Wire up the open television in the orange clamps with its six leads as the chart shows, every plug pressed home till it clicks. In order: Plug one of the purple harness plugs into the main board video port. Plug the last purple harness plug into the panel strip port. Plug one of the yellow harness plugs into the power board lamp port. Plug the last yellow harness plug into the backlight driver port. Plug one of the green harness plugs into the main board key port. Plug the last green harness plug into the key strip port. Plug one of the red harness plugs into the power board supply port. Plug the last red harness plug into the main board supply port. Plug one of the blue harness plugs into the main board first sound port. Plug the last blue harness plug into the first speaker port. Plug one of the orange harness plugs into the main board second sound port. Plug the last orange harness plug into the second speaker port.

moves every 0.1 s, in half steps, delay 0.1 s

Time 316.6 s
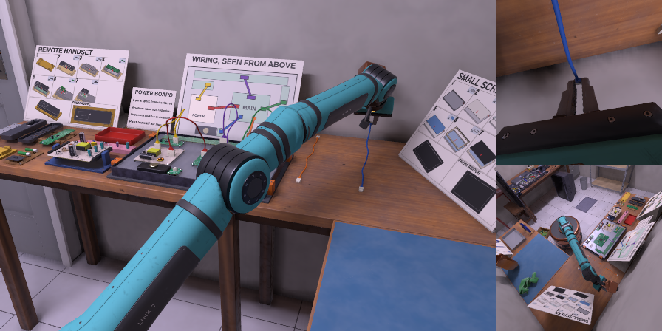C526 R597613568520572566404500529011

R496492499
hold
hold
hold
R494488489
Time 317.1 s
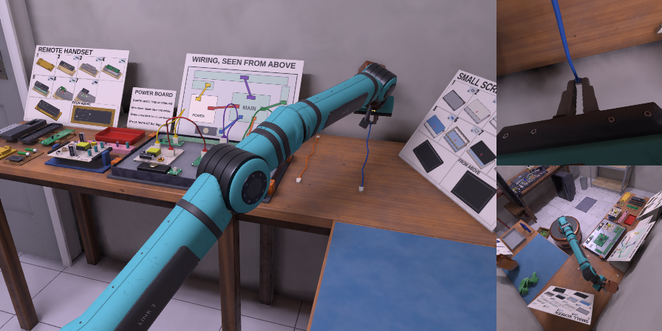C526 R597613568520572566404500529011

R489478475499500501500
R482458450496500501500
R476444431493502501500
R470426411492502503500
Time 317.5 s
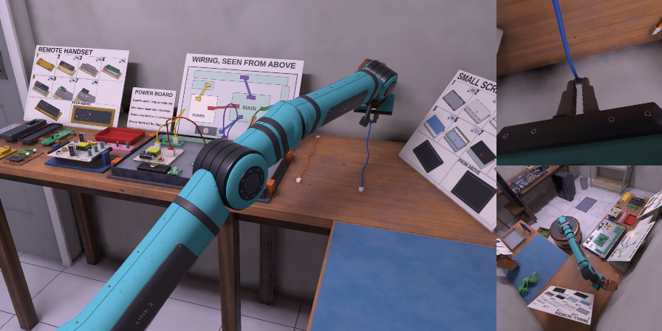C526 R596610565519573566404500529011

R463416398489502503500
R461410390489500503500
R459408388489500503500
R461408387489500503500
